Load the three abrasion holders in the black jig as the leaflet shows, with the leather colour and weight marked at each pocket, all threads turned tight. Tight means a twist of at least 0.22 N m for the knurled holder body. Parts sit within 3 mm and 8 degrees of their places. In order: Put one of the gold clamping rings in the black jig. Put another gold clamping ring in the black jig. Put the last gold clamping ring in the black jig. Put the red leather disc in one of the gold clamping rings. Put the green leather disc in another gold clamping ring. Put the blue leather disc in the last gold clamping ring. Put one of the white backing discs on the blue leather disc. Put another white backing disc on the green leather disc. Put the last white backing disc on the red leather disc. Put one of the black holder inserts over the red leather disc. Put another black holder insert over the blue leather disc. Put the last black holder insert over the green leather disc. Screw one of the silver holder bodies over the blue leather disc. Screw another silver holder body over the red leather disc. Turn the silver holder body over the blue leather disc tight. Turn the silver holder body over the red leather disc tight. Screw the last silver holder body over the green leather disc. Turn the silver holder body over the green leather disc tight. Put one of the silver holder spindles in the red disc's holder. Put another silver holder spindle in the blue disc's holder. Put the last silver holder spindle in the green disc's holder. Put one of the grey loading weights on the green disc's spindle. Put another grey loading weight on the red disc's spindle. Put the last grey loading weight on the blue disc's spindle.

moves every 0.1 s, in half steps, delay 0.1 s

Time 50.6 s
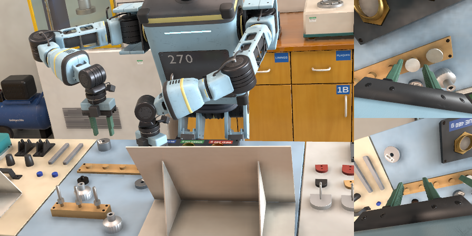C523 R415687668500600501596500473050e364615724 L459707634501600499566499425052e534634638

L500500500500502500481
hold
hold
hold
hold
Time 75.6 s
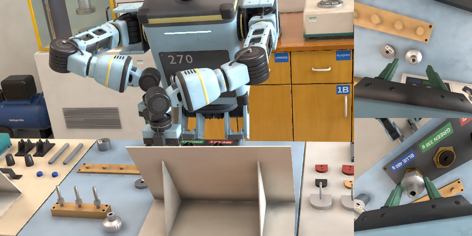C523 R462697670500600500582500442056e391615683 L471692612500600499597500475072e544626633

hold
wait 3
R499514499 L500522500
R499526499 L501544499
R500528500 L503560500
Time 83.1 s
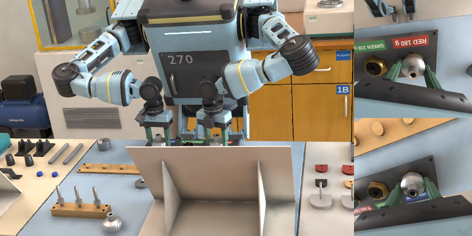C523 R462705671501600500415500552055e388642691 L512704655500600499569499428055e579620631

R497502497501606501500e501524510 L501502501501606499500
R497502497501584501500 L501502501500582500500
R496502499501556501510 L501502501501556499510
R496502499501528501508 L501502501501528499508
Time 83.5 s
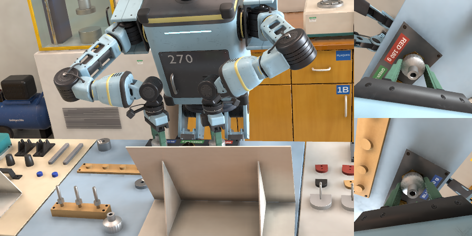C523 R463705670501600501468500595055e388646693 L512704655500600499507499400055e577616630

L500502500500508500500
hold
hold
hold
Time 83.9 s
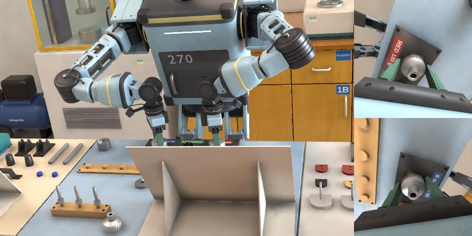C523 R462705670500600501475499597063e388647693 L512704655501600499499499400065e577616630

hold
hold
R500500500499466499500 L501498499500464500500e503502500
R500500500499428499500 L501498499500428500500
R500500500500404500500e500472486 L501500499500406500500
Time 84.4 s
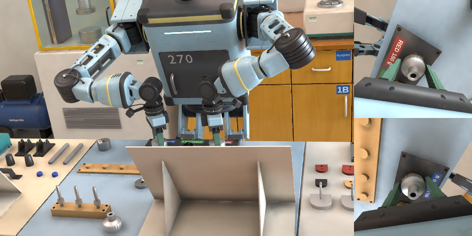C523 R462705670501600501458500591063e388645693 L513704655501600499518499402063e578617630

R503498500500394500500 L500500500500394500500
R500500500500390500500 L499500499500390500500
R500502500500388500500e502472487 L500502500500388500500
R500500500500388500500 L500500500500388500500
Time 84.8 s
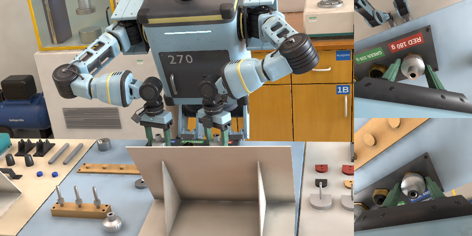C523 R462705670500600501406500533063e388639690 L513704655501600499583499444063e581623631

R500498500500388500500 L500500500500388500500e510522504
R501500501501388499500 L500502500500388500500
R501500501501388499500e504470487 L500500500499388499500
R500500500500388500500 L500500500500388500500
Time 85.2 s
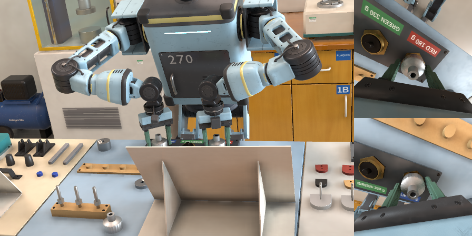C523 R462705670500600501413501451063e389633687 L513704655501600499597499526063e583628632

R499498499499388499500 L500500500499390501500
R500500500501388499500e504472490 L500500500500390500500e507524507
R500500500500390500500 L499500501500388500500
R501500499500390500500 L500500500500388500500
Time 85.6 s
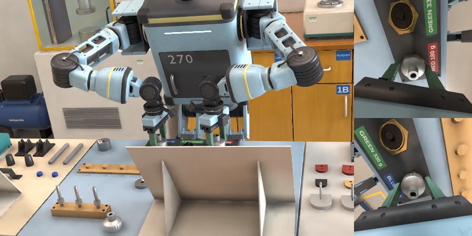C523 R462705670500600501480501402063e390627685 L513704655501600499545500589063e585634634

R501500501500388500500e506472489 L500500500500388500500
R500498500500388500500 L500500500500388500500e504522507
R500500500501388499500 L500500500500390500500
R500500500501388499500 L500500500499388499500
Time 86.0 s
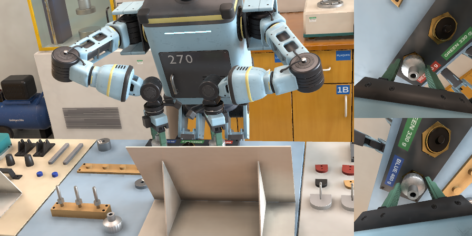C523 R462705670500600501560500420063e391621682 L513704655500600499462501593063e587640636

R500500500500388500500e510472490 L500500500499388499500
R501500501500388500500 L499500499499388501500
R500500500500388500500 L500500500499388501500
R500500500500388500500e511474492 L500500500500388500500e503526511
